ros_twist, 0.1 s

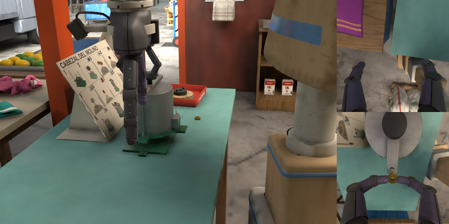R 444 -166 234, -1 0 -100, -98 19 1, 15, tips 0 -16 129, 0 15 130. L 392 340 328, 0 0 -100, 0 -100 0, 126, tips 0 75 146, 0 -74 147. Base. Camera 327 846 522, 4 -93 -36, -100 -3 -3

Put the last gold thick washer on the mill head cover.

right_twist: {linear: {x: 0.001, y: 0.000, z: -0.029}, angular: {x: 0.00, y: 0.00, z: 0.00}}
right_gripper: {position: 0.000}
right_thumb: {thumb_x: 0.000, thumb_y: 0.000, thumb_z: 0.000}
right_index: {index_x: 0.000, index_y: 0.000, index_z: 0.000}
left_twist: {linear: {x: -0.002, y: -0.007, z: 0.003}, angular: {x: 0.00, y: 0.00, z: 0.00}}
left_gripper: {position: 0.126}
left_thumb: {thumb_x: 0.000, thumb_y: 0.000, thumb_z: 0.000}
left_index: {index_x: 0.000, index_y: 0.000, index_z: 0.000}
cmd_vel: {linear: {x: 0.000, y: 0.000}, angular: {z: 0.00}}
